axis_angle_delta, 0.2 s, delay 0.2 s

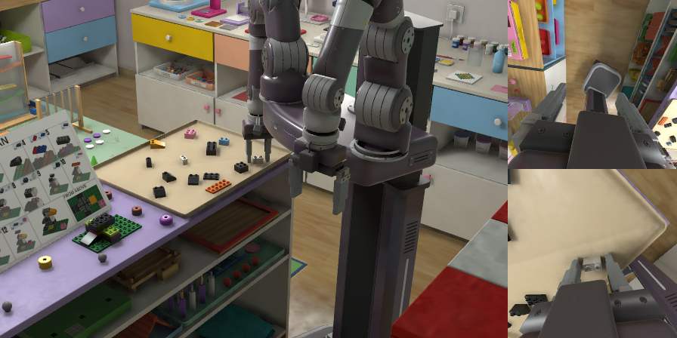R -24 -438 783, 0 1 -100, -91 41 0, 47. L 300 280 1076, 0 0 -100, 30 -95 0, 94. Base. Camera 1082 1265 1777, -48 -75 -45, -85 53 1

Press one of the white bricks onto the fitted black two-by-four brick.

right position: 0.0 0.0 0.0; rotation: -0.97 0.21 0.08 0.1; gripper: 2.0
left position: 0.0 0.0 0.0
base: 0.0 0.0 0.0
